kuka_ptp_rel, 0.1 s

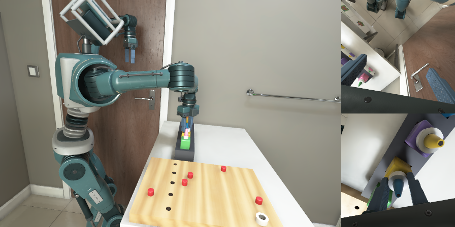R joints 105 46 -114 103 -83 75 -49, 461 -217 125, 0 0 -100, 98 22 0, 33. L joints -17 140 65 115 149 -95 65, 266 147 427, 0 0 -100, 0 100 0, 110. Torso joints 441. Base. Camera -46 -980 479, 45 84 -29, 89 -45 7

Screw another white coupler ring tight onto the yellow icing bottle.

R: PTP_REL {A1 0.03, A2 -0.09, A3 -0.09, A4 0.03, A5 -0.10, A6 -0.03, A7 12.21}
R: GRIP(22.4)
